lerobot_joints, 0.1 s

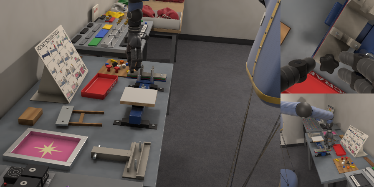R joints 100 62 -115 109 -73 -2 20, 678 -447 124, 1 0 -100, -45 89 -1, 37, tips 0 -31 176, 15 28 178, -15 29 178. Torso joints 771. Base. Camera 476 1348 801, 8 -90 -42, -99 -11 5
{"j1.pos": 99.9, "j2.pos": 61.5, "j3.pos": -115.1, "j4.pos": 109.1, "j5.pos": -72.7, "j6.pos": -1.7, "j7.pos": 19.6, "grip.pos": 24, "thumb_x.pos": 0.0, "thumb_y.pos": -30.9, "thumb_z.pos": 176.1, "index_x.pos": 15.2, "index_y.pos": 28.1, "index_z.pos": 177.7, "middle_x.pos": -15.2, "middle_y.pos": 29.0, "middle_z.pos": 177.9, "t1.pos": 770.7, "forward.pos": 0.0, "left.pos": 0.0, "turn_left.pos": 0.0}

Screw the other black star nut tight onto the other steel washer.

{"j1.pos": 99.9, "j2.pos": 61.5, "j3.pos": -115.1, "j4.pos": 109.2, "j5.pos": -72.8, "j6.pos": -1.6, "j7.pos": 19.6, "grip.pos": 25, "thumb_x.pos": 0.0, "thumb_y.pos": -31.1, "thumb_z.pos": 176.0, "index_x.pos": 15.2, "index_y.pos": 30.2, "index_z.pos": 177.7, "middle_x.pos": -15.2, "middle_y.pos": 30.0, "middle_z.pos": 177.9, "t1.pos": 770.7, "forward.pos": 0.0, "left.pos": 0.0, "turn_left.pos": 0.0}
